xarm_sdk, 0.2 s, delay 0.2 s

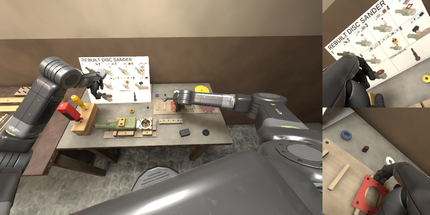R 485 -262 21, -1 0 -100, 96 -27 -1, 76, tips 15 2 125, 24 92 126, 6 92 125, -10 40 66, -21 39 60. L 518 139 235, 0 0 -100, -98 18 0, 17, tips 17 -24 106, 17 -69 107, 6 -44 74, -10 -40 66, -22 -40 59. Base. Head -17 53. Camera 66 -23 641, 56 -18 -81, -30 -95 0
right.set_servo_cartesian([484.7, -262.0, 21.4, -179.6, 0.2, 74.5])
right.set_gripper_position(670)
right.move_thumb(14.9, 1.5, 124.7)
right.move_index(23.9, 92.2, 125.8)
right.move_middle(6.4, 92.2, 125.4)
right.move_ring(-9.7, 40.3, 65.9)
right.move_little(-21.3, 39.4, 59.6)
left.set_servo_cartesian([517.6, 139.4, 235.3, 180.0, -0.1, -100.5])
left.set_gripper_position(153)
left.move_thumb(17.4, -24.3, 106.2)
left.move_index(17.0, -69.2, 107.4)
left.move_middle(6.4, -43.9, 74.4)
left.move_ring(-10.0, -40.0, 65.9)
left.move_little(-21.8, -39.5, 59.2)
base.move(0.0, 0.0, 0.0)
head.move(-17.4, 53.5)

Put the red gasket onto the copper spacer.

right.set_servo_cartesian([484.5, -261.8, 21.4, -179.6, 0.1, 74.6])
right.set_gripper_position(601)
right.move_thumb(14.9, 5.5, 124.7)
right.move_index(23.9, 89.2, 125.8)
right.move_middle(6.4, 87.2, 125.4)
right.move_ring(-9.7, 39.7, 65.3)
right.move_little(-21.1, 39.3, 59.6)
left.set_servo_cartesian([517.4, 139.4, 235.5, 180.0, -0.1, -100.5])
left.set_gripper_position(154)
left.move_thumb(17.0, -24.3, 106.9)
left.move_index(16.8, -69.1, 107.4)
left.move_middle(6.4, -43.9, 74.3)
left.move_ring(-10.0, -40.0, 65.6)
left.move_little(-21.3, -39.6, 58.6)
base.move(-0.1, 0.1, 0.0)
